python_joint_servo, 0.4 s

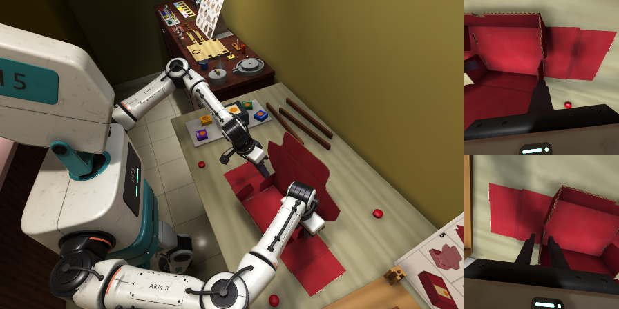R joints 90 25 -95 70 89 -76 22, 605 -141 60, 15 8 -99, -39 92 1, 34. L joints 108 27 -116 100 82 -60 104, 550 97 90, 37 -6 -93, -43 87 -23, 0. Torso joints 367. Base. Camera 382 -484 874, 6 67 -74, 97 -21 -11
right.servo_j([1.568, 0.440, -1.658, 1.215, 1.548, -1.327, 0.378])
right.gripper.move(0.034)
left.servo_j([1.888, 0.477, -2.017, 1.742, 1.437, -1.054, 1.813])
left.gripper.move(0.000)
torso.move(0.367)
base.move(0.000, 0.000, 0.000)

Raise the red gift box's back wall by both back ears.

right.servo_j([1.490, 0.407, -1.686, 1.165, 1.499, -1.243, 0.381])
left.servo_j([1.872, 0.470, -2.027, 1.731, 1.427, -1.046, 1.815])
torso.move(0.371)
